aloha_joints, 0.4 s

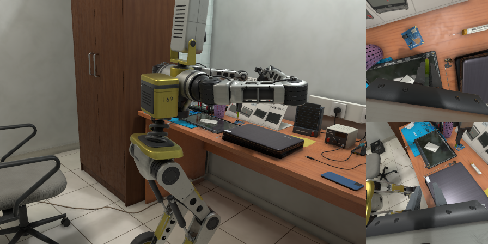R joints 98 54 -90 118 -60 54 -32, 379 -55 997, 0 71 -71, 100 0 0, 30. L joints 87 29 -89 55 -93 88 -167, 589 241 857, 1 2 -100, -23 -97 -2, 10. Torso joints 340. Base. Camera -632 -1185 1320, 48 83 -29, 87 -49 4
[1.515, 0.500, -1.561, 0.962, -1.626, 1.528, -2.913, 0.09, 1.719, 0.947, -1.562, 2.067, -1.044, 0.947, -0.561, 0.27, 0.340, 0.000, 0.000, 0.000]

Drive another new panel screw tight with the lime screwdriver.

[1.522, 0.487, -1.562, 0.937, -1.613, 1.556, -2.596, 0.00, 1.714, 0.947, -1.565, 2.068, -1.048, 0.943, -0.563, 0.27, 0.342, 0.000, 0.000, 0.000]
